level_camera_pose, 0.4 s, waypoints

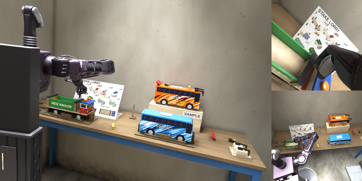R -385 398 1476, 0 100 1, 27 -1 96, 0, tips 17 37 67, 15 39 104, 5 36 62, -9 34 55, -19 32 50. Base. Camera 1358, 2 20 98, 99 -11 0
R404599619500600501527499596000t500500500i500500500m500500500r500500500l500500500 B500500500

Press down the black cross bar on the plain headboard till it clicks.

R403599618500600500527500596000i500501501m500500501l500500501
